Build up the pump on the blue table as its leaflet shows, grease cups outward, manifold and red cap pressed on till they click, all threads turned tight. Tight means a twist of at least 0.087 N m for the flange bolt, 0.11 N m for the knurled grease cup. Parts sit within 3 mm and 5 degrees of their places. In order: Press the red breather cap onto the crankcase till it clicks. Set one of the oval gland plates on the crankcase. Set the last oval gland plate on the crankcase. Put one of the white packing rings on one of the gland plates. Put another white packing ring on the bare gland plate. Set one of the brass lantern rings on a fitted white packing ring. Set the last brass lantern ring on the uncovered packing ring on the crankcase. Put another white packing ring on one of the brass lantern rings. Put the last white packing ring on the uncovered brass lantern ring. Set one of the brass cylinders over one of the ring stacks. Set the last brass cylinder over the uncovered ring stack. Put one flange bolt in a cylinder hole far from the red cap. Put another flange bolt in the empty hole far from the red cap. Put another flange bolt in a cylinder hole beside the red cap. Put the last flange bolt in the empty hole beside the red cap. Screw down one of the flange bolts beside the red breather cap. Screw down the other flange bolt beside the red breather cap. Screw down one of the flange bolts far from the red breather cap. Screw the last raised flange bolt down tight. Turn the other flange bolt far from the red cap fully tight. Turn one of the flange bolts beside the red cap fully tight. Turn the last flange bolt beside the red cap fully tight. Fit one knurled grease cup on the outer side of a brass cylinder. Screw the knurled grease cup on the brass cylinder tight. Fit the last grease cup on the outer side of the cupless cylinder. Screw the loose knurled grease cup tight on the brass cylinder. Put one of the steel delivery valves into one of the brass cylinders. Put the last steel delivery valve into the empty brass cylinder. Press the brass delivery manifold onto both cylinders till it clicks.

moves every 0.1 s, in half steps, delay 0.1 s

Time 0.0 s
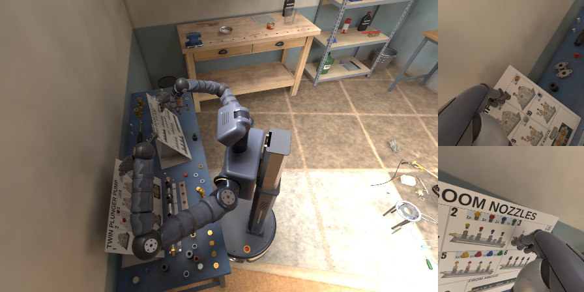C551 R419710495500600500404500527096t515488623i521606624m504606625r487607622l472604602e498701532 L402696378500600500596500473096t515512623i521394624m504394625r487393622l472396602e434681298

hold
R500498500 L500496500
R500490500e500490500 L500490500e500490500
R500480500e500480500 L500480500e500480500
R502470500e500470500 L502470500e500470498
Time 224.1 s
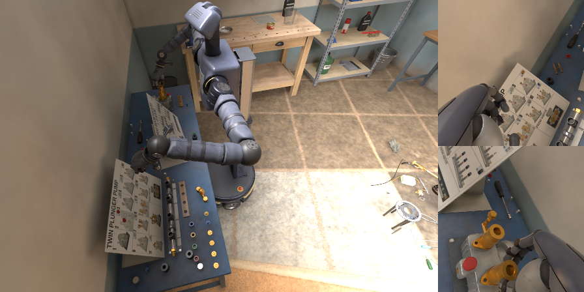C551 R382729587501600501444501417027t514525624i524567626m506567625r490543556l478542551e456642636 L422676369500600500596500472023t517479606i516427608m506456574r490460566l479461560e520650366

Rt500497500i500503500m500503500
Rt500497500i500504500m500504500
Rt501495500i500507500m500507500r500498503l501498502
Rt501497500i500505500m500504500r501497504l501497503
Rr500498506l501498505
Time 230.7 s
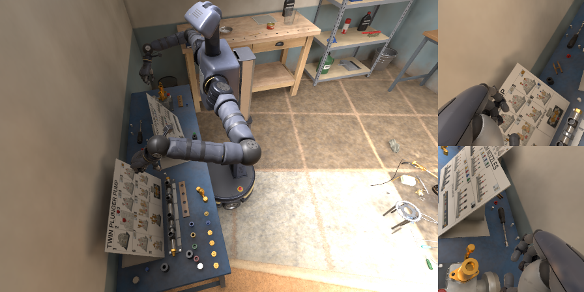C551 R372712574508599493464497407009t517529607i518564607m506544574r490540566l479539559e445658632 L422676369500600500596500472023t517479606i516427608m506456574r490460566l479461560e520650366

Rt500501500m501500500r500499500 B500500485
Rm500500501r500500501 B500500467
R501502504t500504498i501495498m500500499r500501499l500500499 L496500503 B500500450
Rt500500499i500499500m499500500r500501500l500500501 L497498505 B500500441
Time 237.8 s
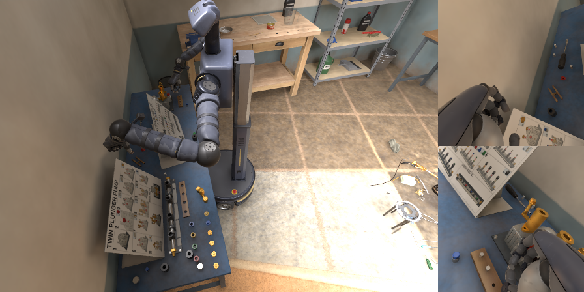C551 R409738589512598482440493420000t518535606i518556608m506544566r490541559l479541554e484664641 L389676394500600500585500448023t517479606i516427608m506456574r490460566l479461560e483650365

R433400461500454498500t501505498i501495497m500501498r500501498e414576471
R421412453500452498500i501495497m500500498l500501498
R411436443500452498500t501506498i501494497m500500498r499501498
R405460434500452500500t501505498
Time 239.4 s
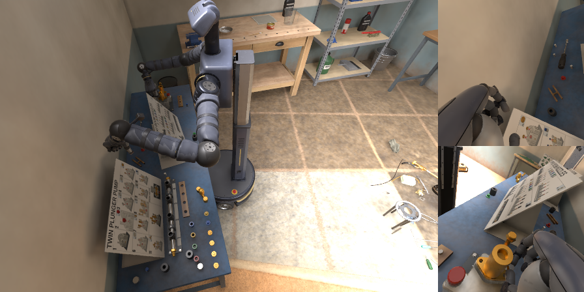C551 R380737567522597499527493404000t518535606i519556608m506544565r490542558l478541552e434689609 L389676394500600500585500448023t517479606i516427608m506456574r490460566l479461560e483650366

R498508502t501504499l501500501
R498516500i500496498r500501499l501500500
R500516500m500500499
R500510500500500502500
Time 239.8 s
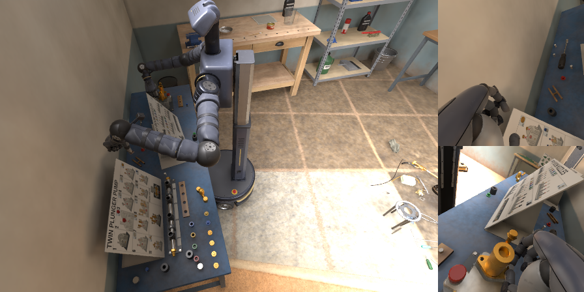C551 R380739567522597499526493404000t518535606i519556608m506545565r490542558l478541553e434690609 L389676394500600500585500448023t517479606i516427608m506456574r490460566l479461560e483650365

R500506500r500500499l500501499
R500504500
hold
hold
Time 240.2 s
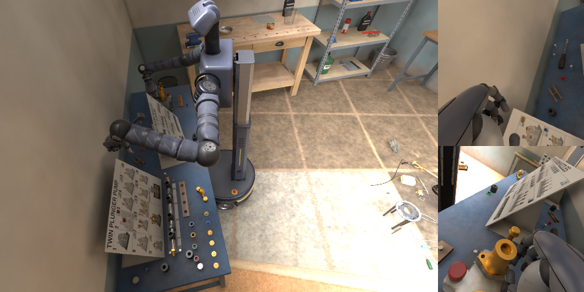C551 R380740567521598499526493404000t518535606i519556608m506545564r490542557l478542552e435690608 L389676394500600500585500448023t517479606i516427608m506456574r490460566l479461560e483650365

R500500500
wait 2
R500504500
R500506500
R500508500
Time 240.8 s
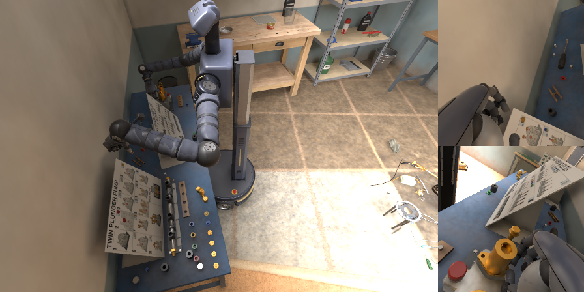C551 R380740567521598499526493404000t518535606i519556608m506545564r490542557l478542552e435691608 L389676394500600500585500448023t517479606i516427608m506456574r490460566l479461560e483650365

R500506502
hold
hold
hold
hold
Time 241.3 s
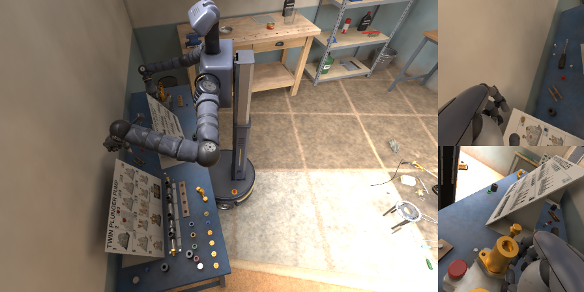C551 R380741567522598499526493404001t518535606i518557609m506545564r490542557l478542552e435691608 L389676394500600500585500448023t517479606i516427608m506456574r490460566l479461560e483650365

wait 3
Rt500502499i500498499
Rt501500500i500499500
Rt500498500i500501500
Rt500497501i500503500
Rt500496500i500504499
Rt500496500i499506499m500499502r500500502l500499501
Rt499498500m500499505r500498503l501498503
R500500500m500500506r500497504l500499503
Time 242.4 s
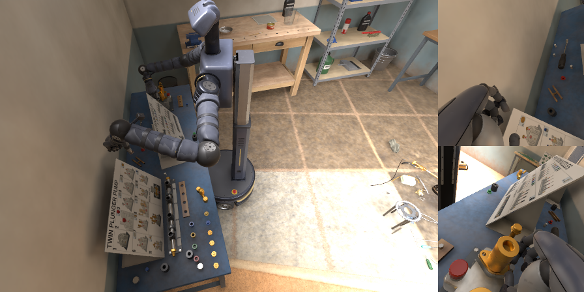C551 R380741568522598499526493404007t518531607i518562608m506544565r490542558l478541552e435691608 L389676394500600500585500448023t517479606i516427608m506456574r490460566l479461560e483650365

R500494500m500500506r500498504l501499505
R502482500m500500505r500498503
R500480500m500500502r500500502l501499504
R500488500m500500502r500500502l500500502
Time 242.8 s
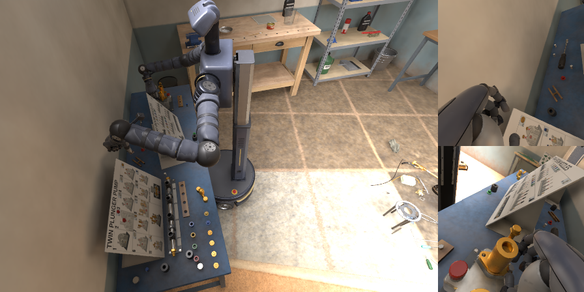C551 R380739568521598499526493404008t517530607i518564608m506544573r490539563l479539557e435690609 L389676394500600500585500448023t517479606i516427608m506456574r490460566l479461560e483650365

Rl500500502
Rr500500502
hold
Rr500501501
Rr500501501
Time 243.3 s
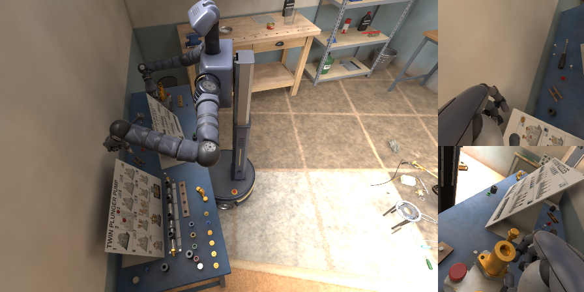C551 R380738568521598499526493404008t517530607i518564608m507543574r490540566l479539560e435690609 L389676394500600500585500448023t517479606i516427608m506456574r490460566l479461560e483650365

R500500498
hold
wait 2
R500478500500508500500e503488514
R500452502500516500500
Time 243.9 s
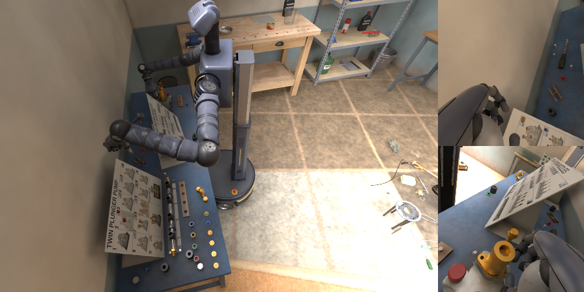C551 R380738567522598499526493404008t517530607i518564608m507543574r490540566l479539560e435689610 L389676394500600500585500448023t517479606i516427608m506456574r490460566l479461560e483650366

R503422505500530500500
R514408507498544500500
R549428520498558498500
R588466533500566498500
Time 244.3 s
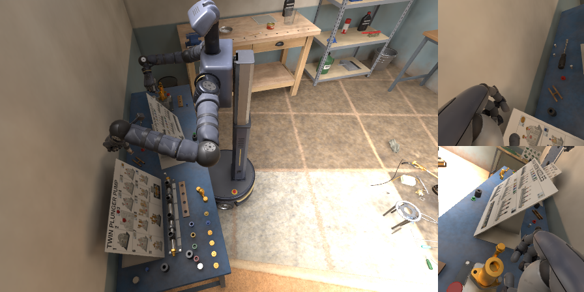C551 R381722568520598493500493400008t517530607i518564608m507543574r490540566l479539560e446685621 L389676394500600500585500448023t517479606i516427608m506456574r490460566l479461560e483650365

R610506541500562498500
R612534540498556500500e660422583
R599560533498554500500e636398564
R581578524498554498500e597390543
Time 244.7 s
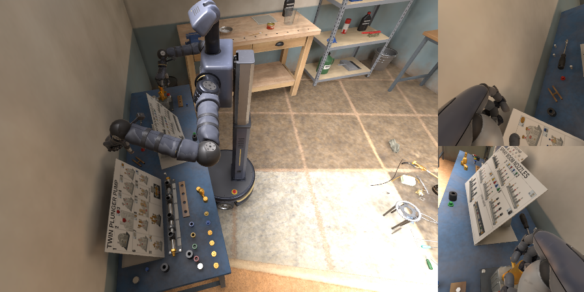C551 R404724576515598485457493410008t517530607i518564608m507543574r490540566l479539560e478671639 L390676394500600500585500448023t517479606i516427608m506456574r490460566l479461560e483650365

R550590514498550498500e551438518
R520590508500542500500e523490503
R505578503500530500500
R500564502500522500500
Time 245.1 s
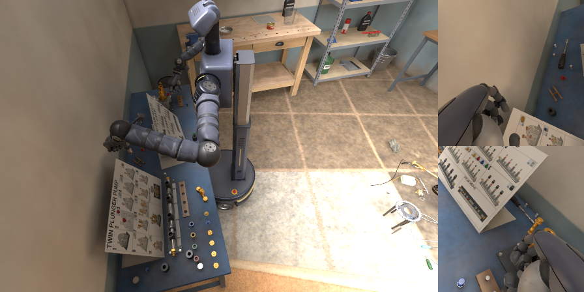C551 R413743578510597480430493429008t517530607i518564608m507543574r490540566l479539560e485665641 L389676394500600500585500448023t517479606i516427608m506456574r490460566l479461560e483650365

R500548502500514502500
R500534500
R500518500
hold
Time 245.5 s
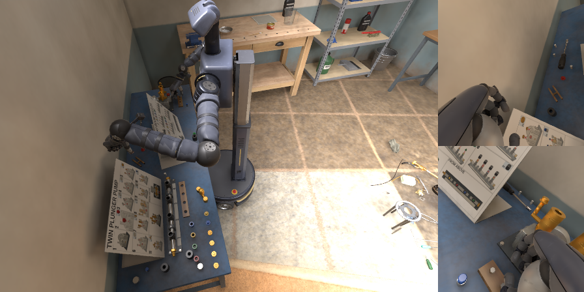C551 R413752578508597479424492436008t517530607i518564608m507543574r490540566l479539560e486670640 L389676394500600500585500448023t517479606i516427608m506456574r490460566l479461560e483650365

R500500500
hold
R502500498
R506510489
R512522477
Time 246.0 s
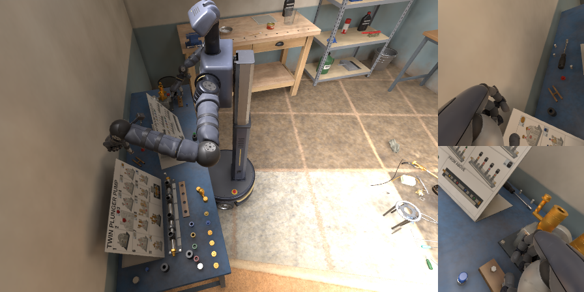C551 R413752578508598479424492435008t517530607i518564608m507543574r490540566l479539560e486670639 L389676394500600500585500448023t517479606i516427608m506456574r490460566l479461560e483650365

R513536475502500500500
R510542482
R506538491
R502528498
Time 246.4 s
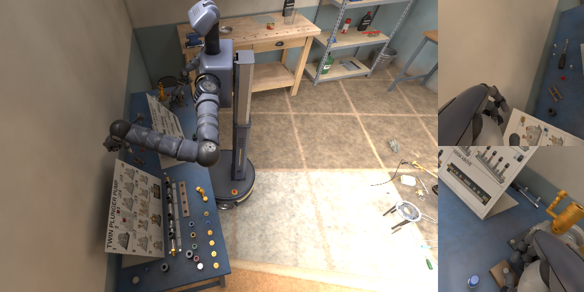C551 R415760574508598480424493435008t517530607i518564608m507543574r490540566l479539560e486677637 L389676394500600500585500448023t517479606i516427608m506456574r490460566l479461560e483650365

R500516500
hold
hold
Rt500504500i500495500
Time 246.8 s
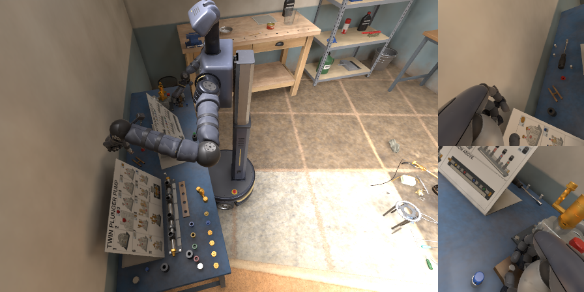C551 R415763574508598480424493435008t517531606i518564608m507543574r490540566l479539560e487679637 L389676394500600500585500448023t517479606i516427608m506456574r490460566l479461560e483650365

hold
Rt500504500
Ri500495500
Ri501495500
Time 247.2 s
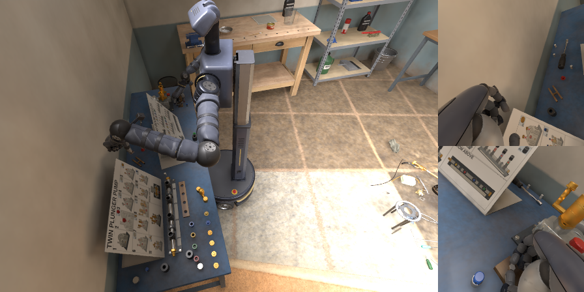C551 R415763574508598480424493435002t517535606i518559608m507543574r490540566l479539560e487679637 L389676394500600500585500448023t517479606i516427608m506456574r490460566l479461560e483650365

Rt500502500i501495500
Rt500499499i500499499
Rt501502498i501497498m500500498r500500498l500500498
Rt501505497i501495496m500500497r500500497l501500497
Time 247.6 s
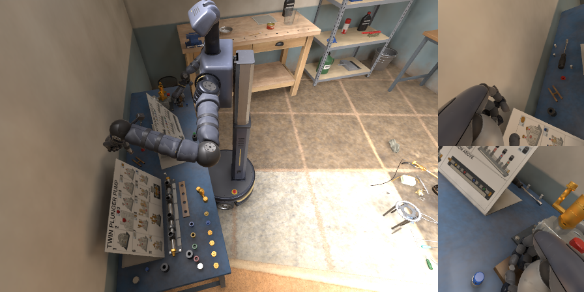C551 R415763574508598480424493435001t517534606i519557608m507544574r490540566l479539559e486679637 L389676394500600500585500448023t517479606i516427608m506456574r490460566l479461560e483650365

Rt501506497m500500497
Rt501507497i501494497m500500497r500500497l501501497
Rm500500497r500500497
Rm500500497l500500498
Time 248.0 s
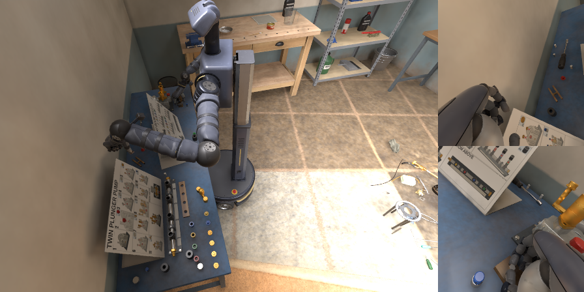C551 R415763573508598480424493435000t518536605i519556607m507544570r490540562l479540556e487679636 L389676394500600500585500448023t517479606i516427608m506456574r490460566l479461560e483650365

Rm500500497r500500497l500500498
Rm500500497l500500498
R500492502
R500474500m500500497r500501498l500501498
R500464500
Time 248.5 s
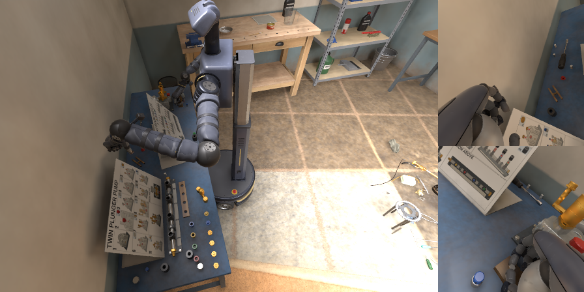C551 R415762574508598480424493435000t518536605i519556607m507544566r490540559l479540553e487677637 L389676394500600500585500448023t517479606i516427608m506456574r490460566l479461560e483650365

R500466500
R500476500t501506498m500501498r500501498l500501499
R500488500
hold
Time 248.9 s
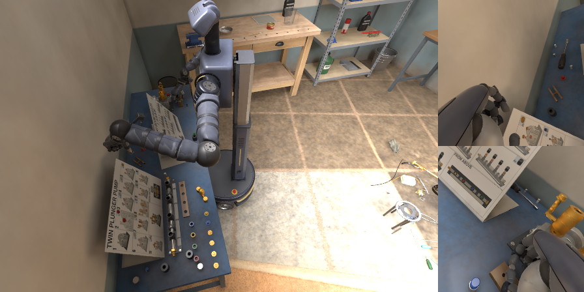C551 R415755574508598480424493435000t518536605i519556607m507544563r490541557l478542552e486673639 L389676394500600500585500448023t517479606i516427608m506456574r490460566l479461560e483650365

Rr499502499
hold
R500490500
R500472500
R496444501500496500500
